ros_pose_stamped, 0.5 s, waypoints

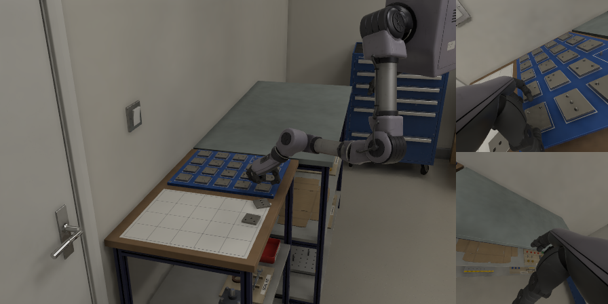R 363 -402 196, 0 0 -100, 100 0 0, 96, tips 15 -12 123, 26 105 124, 5 106 125, -16 106 122, -40 102 103. L 355 381 33, 8 -13 -99, -79 -62 2, 34, tips 14 -13 111, 24 -80 113, 5 -44 66, -12 -42 58, -27 -39 53. Base. Camera -676 1475 809, 68 -61 -40, -68 -74 -2
right_pose: {position: {x: 0.3627, y: -0.4019, z: 0.1961}, orientation: {x: -0.707, y: -0.707, z: 0.000, w: 0.000}}
right_gripper: {position: 0.0960}
right_thumb: {thumb_x: 0.0150, thumb_y: -0.0120, thumb_z: 0.1231}
right_index: {index_x: 0.0259, index_y: 0.1054, index_z: 0.1244}
right_middle: {middle_x: 0.0050, middle_y: 0.1063, middle_z: 0.1253}
right_ring: {ring_x: -0.0161, ring_y: 0.1062, ring_z: 0.1217}
right_little: {little_x: -0.0397, little_y: 0.1020, little_z: 0.1032}
left_pose: {position: {x: 0.3545, y: 0.3812, z: 0.0325}, orientation: {x: 0.897, y: -0.436, z: 0.065, w: 0.041}}
left_gripper: {position: 0.0340}
left_thumb: {thumb_x: 0.0140, thumb_y: -0.0130, thumb_z: 0.1110}
left_index: {index_x: 0.0239, index_y: -0.0802, index_z: 0.1134}
left_middle: {middle_x: 0.0050, middle_y: -0.0438, middle_z: 0.0657}
left_ring: {ring_x: -0.0116, ring_y: -0.0418, ring_z: 0.0583}
left_little: {little_x: -0.0275, little_y: -0.0391, little_z: 0.0529}
base: {forward: 0.0000, left: 0.0000, turn_left: 0.000}

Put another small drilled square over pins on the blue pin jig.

right_pose: {position: {x: 0.3626, y: -0.4017, z: 0.1961}, orientation: {x: -0.707, y: -0.707, z: 0.000, w: 0.000}}
left_pose: {position: {x: 0.2495, y: 0.5482, z: 0.0318}, orientation: {x: 0.878, y: -0.473, z: 0.065, w: 0.045}}
left_gripper: {position: 0.0374}
left_thumb: {thumb_x: 0.0155, thumb_y: -0.0100, thumb_z: 0.1153}
left_index: {index_x: 0.0237, index_y: -0.0825, index_z: 0.1162}
left_middle: {middle_x: 0.0050, middle_y: -0.0438, middle_z: 0.0742}
left_ring: {ring_x: -0.0114, ring_y: -0.0400, ring_z: 0.0660}
left_little: {little_x: -0.0272, little_y: -0.0380, little_z: 0.0593}
base: {forward: 0.0001, left: 0.0002, turn_left: 0.000}
